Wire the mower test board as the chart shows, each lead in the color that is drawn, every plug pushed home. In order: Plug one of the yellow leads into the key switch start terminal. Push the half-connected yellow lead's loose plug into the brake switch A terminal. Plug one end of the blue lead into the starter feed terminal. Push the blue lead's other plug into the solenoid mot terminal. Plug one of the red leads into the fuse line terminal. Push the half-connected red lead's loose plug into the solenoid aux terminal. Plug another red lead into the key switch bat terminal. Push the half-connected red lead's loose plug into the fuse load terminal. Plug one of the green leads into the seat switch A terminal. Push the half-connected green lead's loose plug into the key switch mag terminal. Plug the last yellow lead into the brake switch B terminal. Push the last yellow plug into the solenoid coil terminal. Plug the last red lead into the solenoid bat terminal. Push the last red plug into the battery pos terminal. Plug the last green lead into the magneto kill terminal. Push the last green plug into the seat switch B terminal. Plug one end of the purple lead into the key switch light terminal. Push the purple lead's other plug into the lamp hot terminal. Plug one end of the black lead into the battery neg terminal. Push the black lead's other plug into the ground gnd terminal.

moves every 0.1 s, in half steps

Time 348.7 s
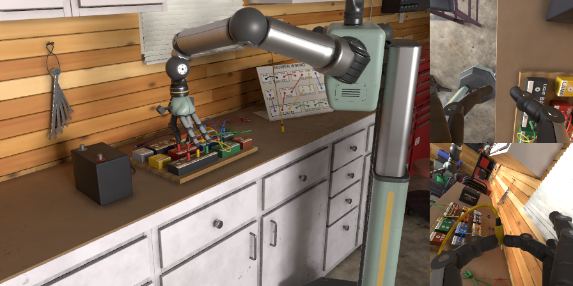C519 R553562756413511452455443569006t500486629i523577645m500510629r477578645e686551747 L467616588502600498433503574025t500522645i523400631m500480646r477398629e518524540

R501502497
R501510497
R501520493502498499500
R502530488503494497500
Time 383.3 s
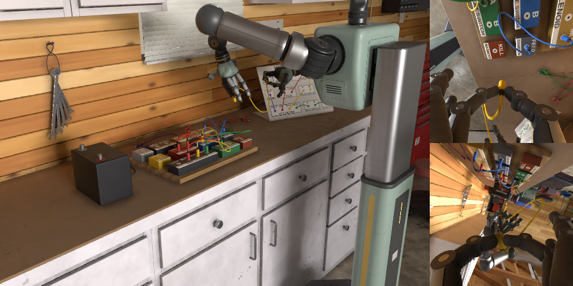C519 R555602733426521436566539436006t500486629i523577646m500509630r477577645e686570757 L513605692525596511444505582005t500513644i523423645m500490646r477422645e493523608

R442506506505512507500 L422550493477460518500e513494547
R436508507505514507500 L413562492476460521500e518488555
R432508508506514509500t500505497m500491495r500501500 L420564494480470521500e514506555
R432510508506514509500t500506496i500501499m500490493 L437564493486480519500
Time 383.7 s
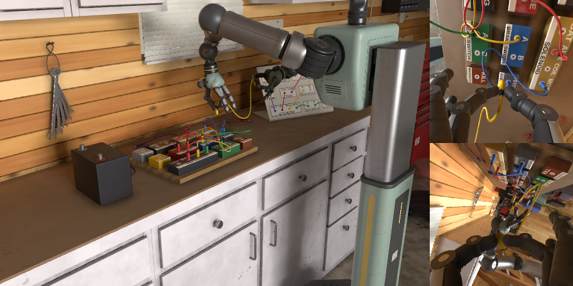C519 R540604736419518444557545431006t500486629i523577646m500509630r477577645e677574759 L495618691510600500424508564005t500513644i523423645m500490646r477422645e496523618

R431508506506516509500t500507496m500489493 L458568493491490515500
R433508506505516507500t500508495m500487492 L476568495495496509500
R441508504505514507500t500509495m500486491 L491560495
R450506503506512504500t500510494m500485490 L498550496
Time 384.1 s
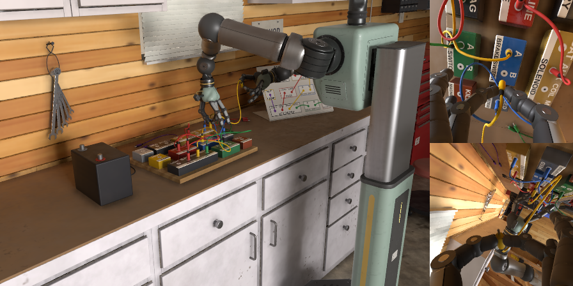C519 R526606738413516453548550428005t500486629i523578645m500509630r477578645e667580759 L490633690505600496421507562005t500513644i523423645m500490646r477422645e495530624

R465502504503508503500t500508495m500487491 L501534497
R478500500502506504500i500499501m500488492 L504520498
R492500501t500505497m500492495r500499500 L503508497
R499498498 Lt500477488m500534479
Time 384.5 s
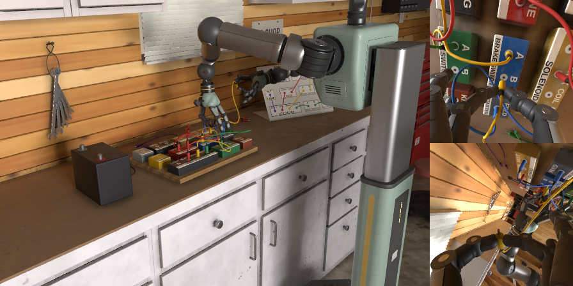C519 R521607738411515457544552427006t500486629i523577645m500509630r477577645e662582759 L490637690505600496421506562005t500513644i523423645m500490646r477422645e495534624

hold
L502498499
hold
L502502499
L502504499501500502500
